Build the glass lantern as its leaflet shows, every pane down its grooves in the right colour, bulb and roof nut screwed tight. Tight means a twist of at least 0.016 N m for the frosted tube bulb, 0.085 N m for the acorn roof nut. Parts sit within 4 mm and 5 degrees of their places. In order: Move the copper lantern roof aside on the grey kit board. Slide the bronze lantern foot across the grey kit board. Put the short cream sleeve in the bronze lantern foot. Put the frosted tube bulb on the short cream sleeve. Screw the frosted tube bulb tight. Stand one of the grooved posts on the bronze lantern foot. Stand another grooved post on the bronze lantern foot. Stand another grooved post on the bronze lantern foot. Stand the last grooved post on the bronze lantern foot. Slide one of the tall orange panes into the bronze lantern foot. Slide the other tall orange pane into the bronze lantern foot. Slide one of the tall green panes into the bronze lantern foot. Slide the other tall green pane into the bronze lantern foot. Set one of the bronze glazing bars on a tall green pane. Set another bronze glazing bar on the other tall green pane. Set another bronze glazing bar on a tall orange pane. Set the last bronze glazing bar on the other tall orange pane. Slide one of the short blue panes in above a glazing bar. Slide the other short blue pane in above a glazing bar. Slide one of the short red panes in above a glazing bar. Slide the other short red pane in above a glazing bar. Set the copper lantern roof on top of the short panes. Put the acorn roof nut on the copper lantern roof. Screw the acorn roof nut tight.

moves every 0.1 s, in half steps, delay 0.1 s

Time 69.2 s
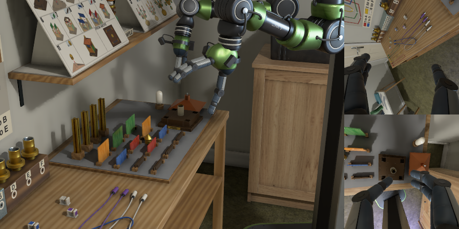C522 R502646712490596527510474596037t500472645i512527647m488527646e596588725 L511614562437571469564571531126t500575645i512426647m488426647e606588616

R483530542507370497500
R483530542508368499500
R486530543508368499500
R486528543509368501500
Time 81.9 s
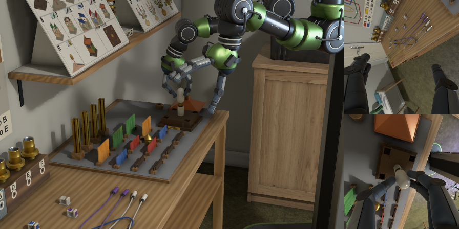C522 R503665710521598501598479501021t500480646i512518647m488518647e592587724 L511614562437571469564571531126t500575645i512426647m488426647e606588616

Rt500500499i500499500m500494500
Rt500503499i500497499m500498499
Rt500507497i500495498m500496498
Rt500507498m500498498
R501498502500518500500
R503498503500550500500t500505499
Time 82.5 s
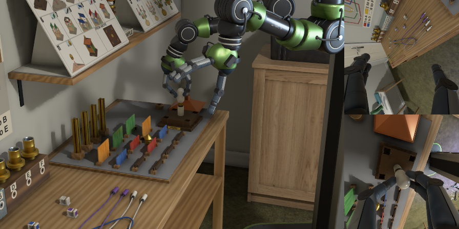C522 R503665710521598500598479500017t500482645i512517647m488516647e592588724 L511614562437571469564571531126t500575645i512426647m488426647e606588616

R504498505500586500500m500497499
R504500505500616500500
R504500505500634500500t500506498
R506500504500642500500
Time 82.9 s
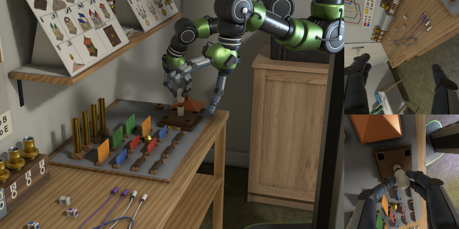C522 R503665710519598490586478454018t500481646i512516647m488516646e591587724 L511614562437571469564571531126t500575645i512426647m488426647e606588616

R506500504502646499500t500507497m500497499
R506500504502646499500
R508500503504646498500t500507498
R509498501502646499500
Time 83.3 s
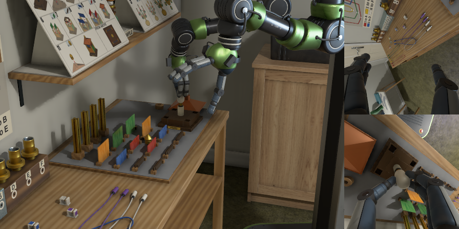C522 R504665711504598479523478405017t500481645i512516647m488516646e588587723 L511613562437571469564571531126t500575645i512426647m488426647e606588616

R508498499501646497500
R508498499501646497500
R507500497501646497500
R507500495499646498500
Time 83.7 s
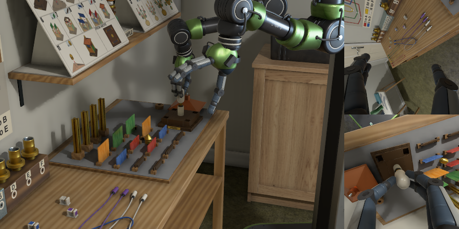C522 R504665711487598483443479420017t500481646i512516647m488516646e585587722 L511613562437571469564571531126t500575645i512426647m488426647e606588616

R505498496499646498500
R504498494499646498500
R502500495499646498500
R501500493497644499500
